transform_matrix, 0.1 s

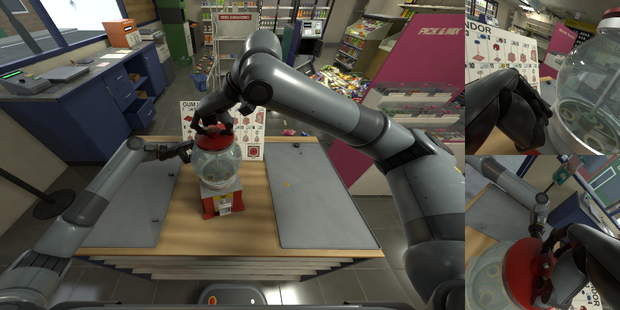R 480 51 350, 12 -3 -99, 25 97 1, 17, tips 16 23 107, 26 69 109, 6 45 64, -14 42 57. L 532 110 184, -33 -80 -50, -87 46 -16, 0, tips 24 -44 81, 23 -47 124, 6 -44 75, -13 -41 67. Base. Head 0 46. Camera 131 0 624, 70 0 -72, 0 -100 0
right matrix: -0.961 0.248 0.121 0.480 0.247 0.969 -0.025 0.051 -0.124 0.006 -0.992 0.350; gripper: 0.017; thumb: 0.016 0.023 0.107; index: 0.026 0.069 0.109; middle: 0.006 0.045 0.064; ring: -0.014 0.042 0.057
left matrix: -0.360 -0.872 -0.331 0.532 -0.381 0.462 -0.801 0.110 0.851 -0.162 -0.499 0.184; gripper: 0.000; thumb: 0.024 -0.044 0.081; index: 0.023 -0.047 0.124; middle: 0.006 -0.044 0.075; ring: -0.013 -0.041 0.067
base: 0.000 0.000 0.000
head: 0.000 0.802

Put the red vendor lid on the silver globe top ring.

right matrix: -0.961 0.248 0.121 0.481 0.249 0.968 -0.008 0.051 -0.119 0.023 -0.993 0.349; gripper: 0.003; thumb: 0.018 0.032 0.104; index: 0.025 0.059 0.105; ring: -0.013 0.042 0.057
left thumb: 0.024 -0.044 0.080; ring: -0.013 -0.040 0.067
